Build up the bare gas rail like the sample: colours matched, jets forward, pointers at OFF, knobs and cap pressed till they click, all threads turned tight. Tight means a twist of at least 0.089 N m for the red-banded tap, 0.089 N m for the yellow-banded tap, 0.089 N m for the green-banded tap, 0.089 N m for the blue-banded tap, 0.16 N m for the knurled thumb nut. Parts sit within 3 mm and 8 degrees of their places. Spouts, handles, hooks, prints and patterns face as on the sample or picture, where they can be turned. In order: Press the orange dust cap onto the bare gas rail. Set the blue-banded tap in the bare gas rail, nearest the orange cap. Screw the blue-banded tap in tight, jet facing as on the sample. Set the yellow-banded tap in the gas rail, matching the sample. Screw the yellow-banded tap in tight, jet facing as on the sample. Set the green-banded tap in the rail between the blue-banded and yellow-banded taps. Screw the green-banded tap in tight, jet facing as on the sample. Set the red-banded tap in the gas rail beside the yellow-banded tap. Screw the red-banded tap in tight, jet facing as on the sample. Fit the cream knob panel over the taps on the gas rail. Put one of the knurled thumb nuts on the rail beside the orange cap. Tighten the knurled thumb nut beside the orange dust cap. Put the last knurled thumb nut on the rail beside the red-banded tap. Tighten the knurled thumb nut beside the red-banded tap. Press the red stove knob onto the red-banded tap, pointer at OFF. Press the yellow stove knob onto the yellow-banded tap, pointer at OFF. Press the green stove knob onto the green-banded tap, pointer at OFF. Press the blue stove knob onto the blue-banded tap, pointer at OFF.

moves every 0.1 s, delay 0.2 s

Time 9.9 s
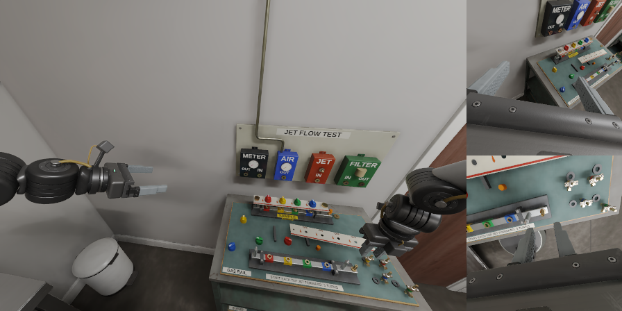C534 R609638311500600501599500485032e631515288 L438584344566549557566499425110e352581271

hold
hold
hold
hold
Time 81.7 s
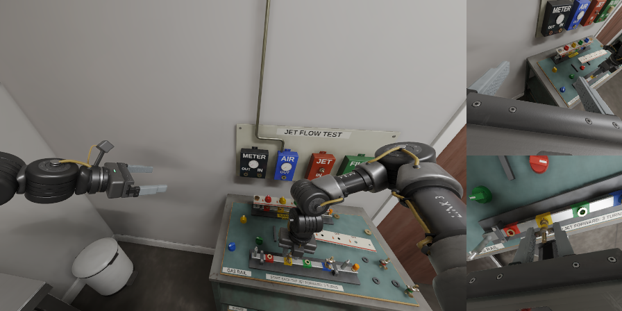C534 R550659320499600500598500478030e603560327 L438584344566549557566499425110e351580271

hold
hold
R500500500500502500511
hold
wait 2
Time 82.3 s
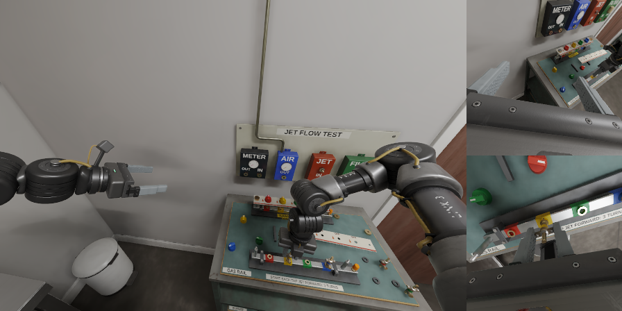C534 R550659320499600500597500475030e603560327 L438584344566549557566499425110e351580271

R500498500
R500491500
R501482499
R504469499e506473496
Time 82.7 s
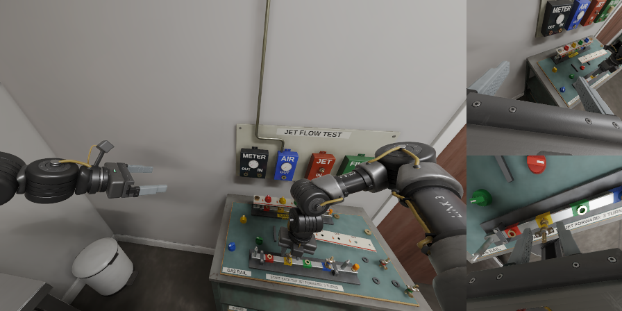C534 R550658320499600500596500474041e603560327 L438584344566549557566499425110e351580271

R510461497500500500506e512466491
R525467494
R540482491500501500500
R553496488500502500500
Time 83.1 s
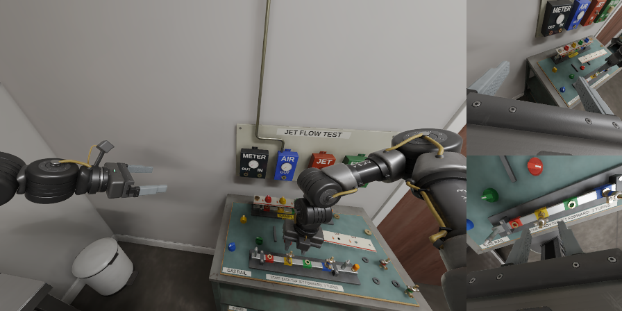C534 R552645319499600500597501474047e606550325 L438584344566549557566499425110e352580271

R560504487500502500500
R562508486500502499500e556511447
R562508486500502499500e550511442
R561508486500502499500
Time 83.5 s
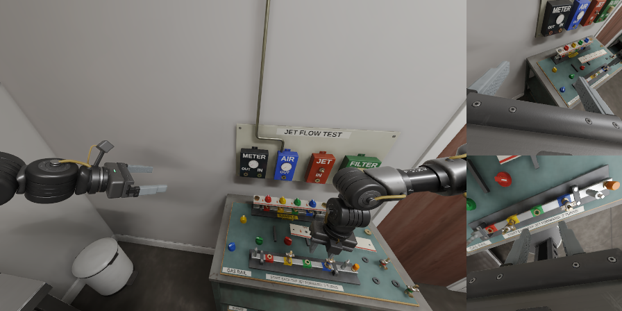C534 R574644315499600500596501471047e626549310 L438584344566549557566499425110e351580271

R562508486500503500500
R563508486
R563508487500502500500
R561508487500502499500
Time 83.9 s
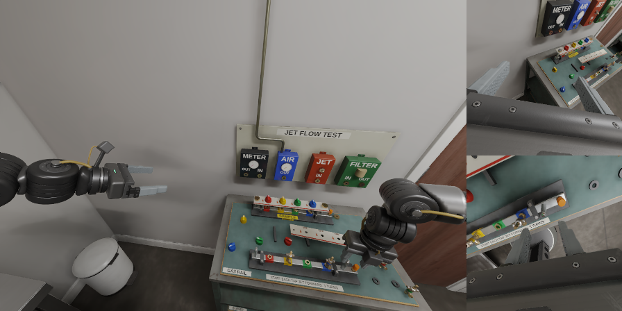C534 R600648309499600500595501468047e646555283 L438585344566549557566499425110e352581271

R560508487500503499500
R561508487
R562508487500502499500e505504460
R556509488e503497471
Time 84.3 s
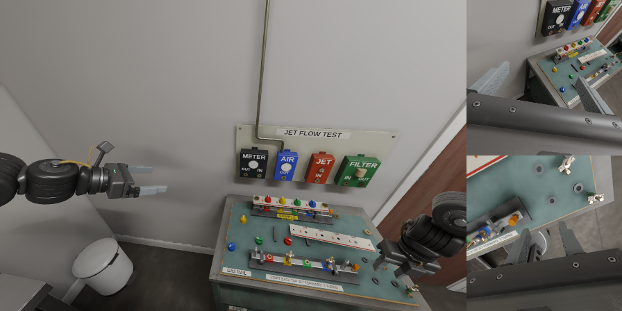C534 R625651303499600500594501465047e654562257 L438585344566549557566499425110e351581271

R548511490500501499500e501497482
R531514495e500501492
R514515499
R503511500
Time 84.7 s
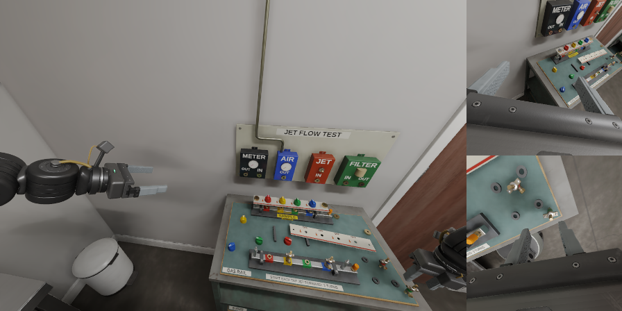C534 R646655298499600500593501463047e655563244 L438584344566549557566499425110e351581271

hold
hold
hold
hold
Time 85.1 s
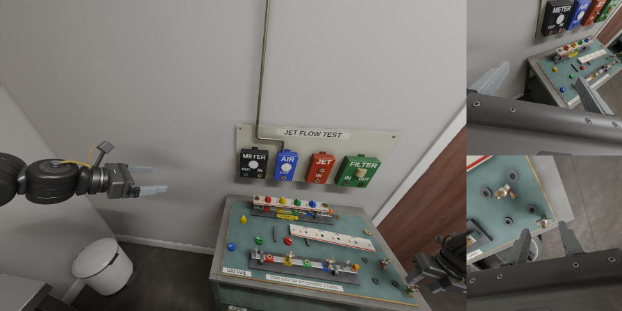C534 R648659298500600500593500463047e655563244 L438585344566549557566499425110e351581271

R500500501
R500504501
R500510501500501500500
R500515500
R500517500
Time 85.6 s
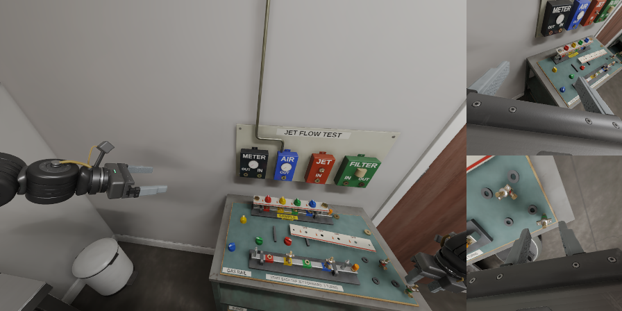C534 R648659298500600500593500463047e655563244 L438585344566549557566499425110e351581271

R500516500
R500514500
R500510499
R500506499
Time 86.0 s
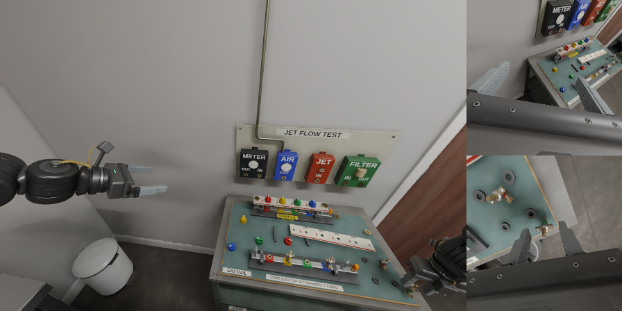C534 R648666298500600500593500463047e655563248 L438585344566549557566499425110e351581271

R500503500501500500475
hold
R500500500500500500500
hold
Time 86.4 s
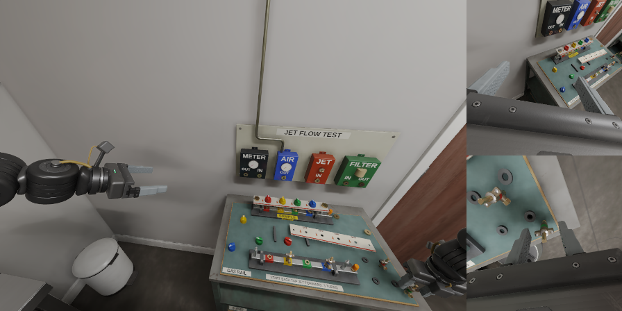C534 R648669298500600500593500463047e655563249 L438585344566549557566499425110e351581271

hold
hold
R498497500
R495490500500500500490
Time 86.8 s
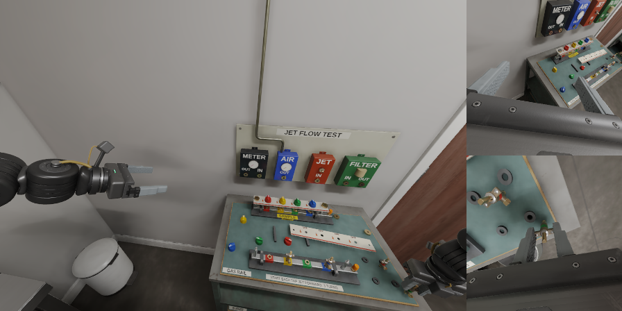C534 R648669298500600500593500463029e655563249 L438585344566549557566499425110e351581271

R484485499500502500500
R467484498500506500500
R452484496500512500500
R444483496500519500500
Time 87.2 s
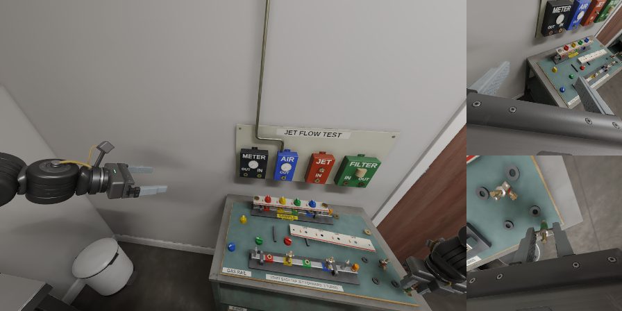C534 R644665298500600500592500461029e655563248 L438585344566549557566499425110e351581271

R442483496499523500500
R440482497499525501500
R440482501500525501500
R441482507500525501500
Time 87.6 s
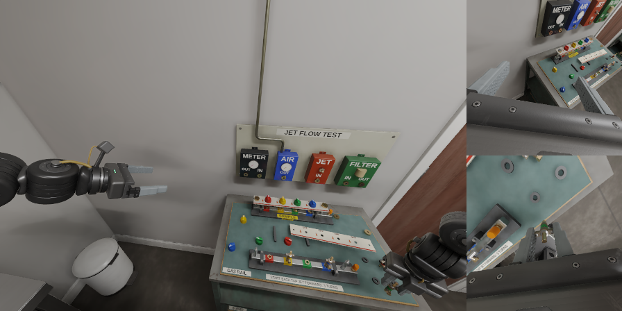C534 R624659297501600500581500441029e655563252 L438585344566549557566499425110e351581271

R443483515499525500500e480492568 Le500501500
R445483523499525500500e472489575
R447483528500525500500e465485572 Le500501500
R447484529500525501500e460485566
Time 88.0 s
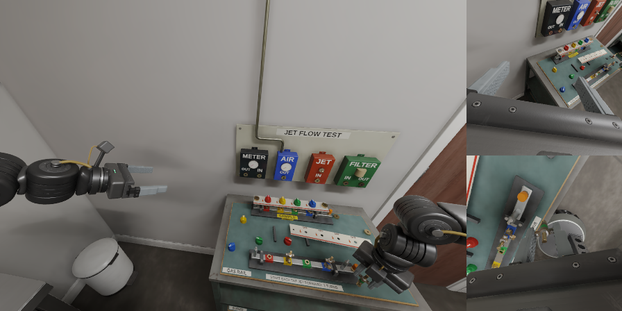C534 R597651301500600500552500415029e650561274 L438585344566549558566499425110e351581271

R449486528500523501500e454479561
R452491526500520501500e453480553
R462504521500514500500
R474521515
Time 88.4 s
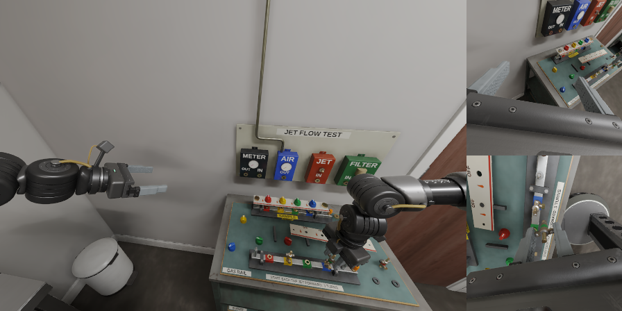C534 R576645312500600500522500402029e634554302 L438584344566549558566499425110e352581271

R487530508500502501500
R497527503500501501500
R501517500
R501508499
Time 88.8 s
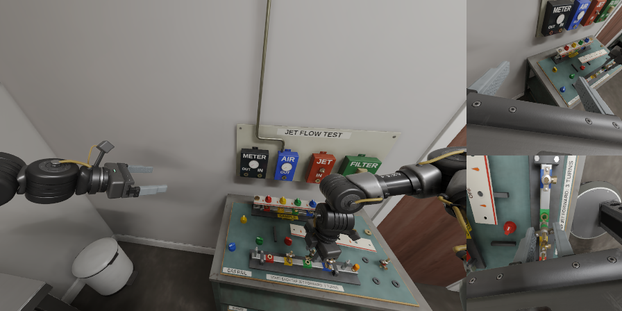C534 R567653318500600500512500401029e621556314 L438585344566549557566499425110e352581271

hold
hold
R500499500
R500501500
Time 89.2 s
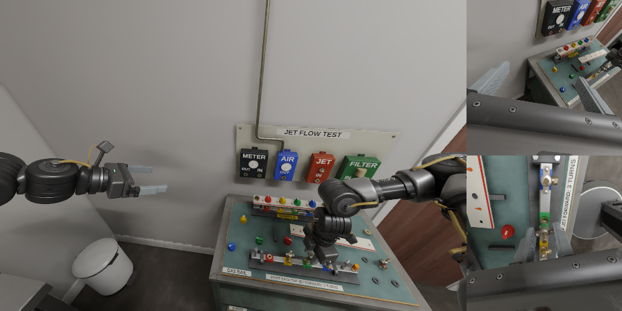C534 R567656318500600500512500401029e621559315 L438584344566549557566499425110e352581271

R500504500
R500506500
R500505500
R500504499
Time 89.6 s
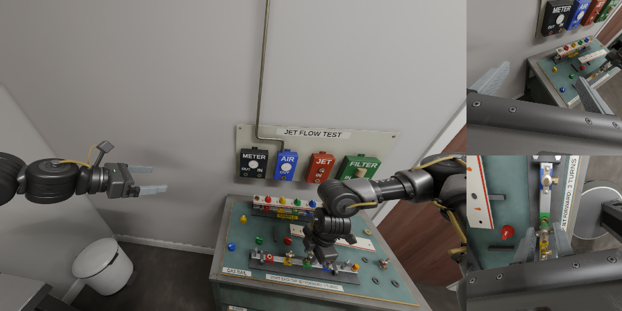C534 R567657318500600500512500401029e621560315 L438584344566549557566499425110e351581271

hold
hold
R500502500499500500512
hold
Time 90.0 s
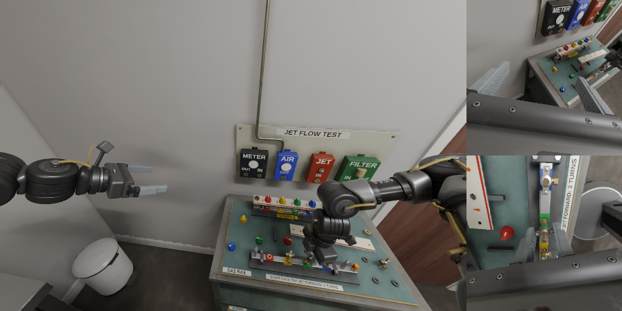C534 R567658318500600501512500401029e621561315 L438584344566549558566499425110e352581271

hold
R500502500
R500501500500500500500
hold
